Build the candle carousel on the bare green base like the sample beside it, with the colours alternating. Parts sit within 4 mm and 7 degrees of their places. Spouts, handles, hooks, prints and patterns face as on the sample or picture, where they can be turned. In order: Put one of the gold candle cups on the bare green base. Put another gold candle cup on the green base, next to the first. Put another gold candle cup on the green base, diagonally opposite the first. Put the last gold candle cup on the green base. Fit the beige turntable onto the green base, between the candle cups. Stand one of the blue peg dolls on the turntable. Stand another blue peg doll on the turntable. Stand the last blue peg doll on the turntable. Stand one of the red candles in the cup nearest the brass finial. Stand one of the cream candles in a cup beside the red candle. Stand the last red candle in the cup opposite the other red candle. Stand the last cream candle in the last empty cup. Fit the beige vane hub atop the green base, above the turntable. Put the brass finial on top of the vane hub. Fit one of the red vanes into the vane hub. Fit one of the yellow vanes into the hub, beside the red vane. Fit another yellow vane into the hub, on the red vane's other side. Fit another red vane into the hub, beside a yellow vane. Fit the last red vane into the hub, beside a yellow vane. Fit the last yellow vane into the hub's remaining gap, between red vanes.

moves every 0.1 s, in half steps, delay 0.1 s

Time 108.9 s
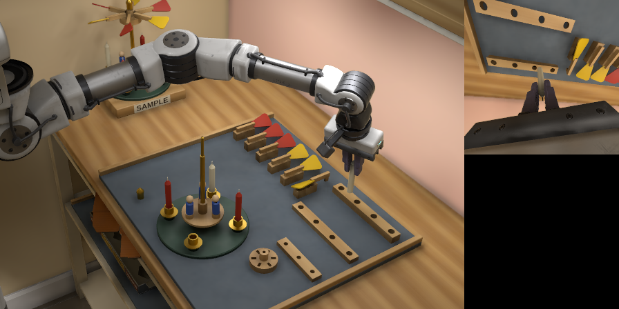C537 R565713522516596522418500557012e473656543

R416496441498506502500e471478535
R416496441e474482528
R414496441500504502500e478482522
R414494441500504502500e481480516
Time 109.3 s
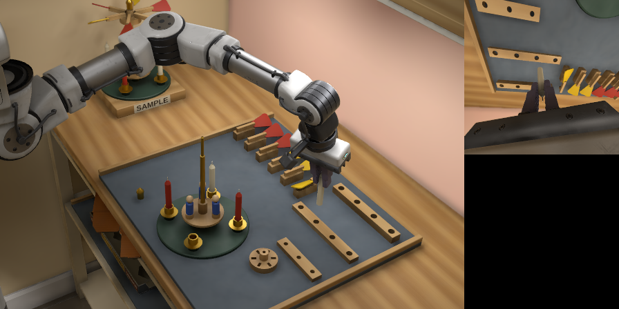C537 R547712510516596521420500559012e467651552

R415496443498504502500e485484511
R415496445498504502500e487484509
R415496445500504500500
R411496450500504500500
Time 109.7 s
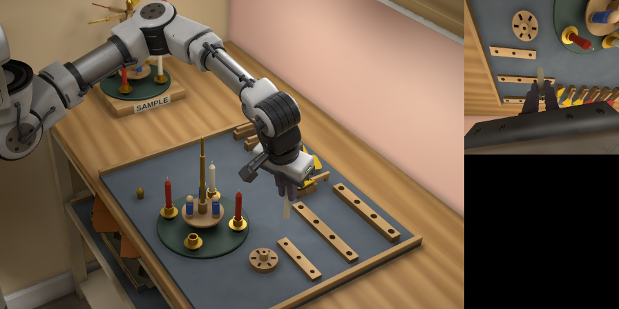C537 R529711497517596521422500562012e463647555

R408494458500504502500e489486507
R405494466500504502500e485482509
R402494477500504502500e479482514
R401496489498504502500e474486520
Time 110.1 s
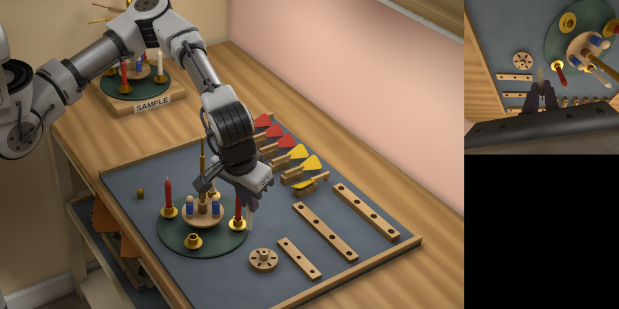C537 R509710488518596521424500565012e460644556

R403496499498504502500e470488525
R410500504500504502500e472490523
R436512504
R468524501
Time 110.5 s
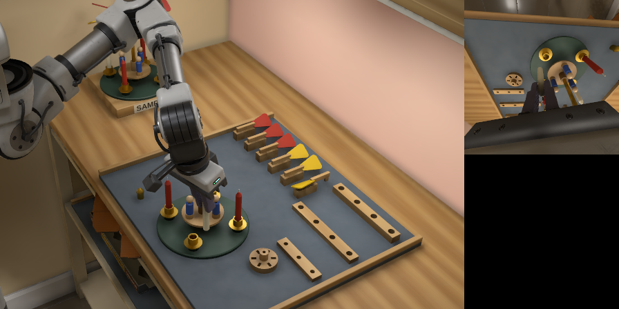C537 R486709487518596520426500567012e453641562

R488522501
R498512500
hold
hold
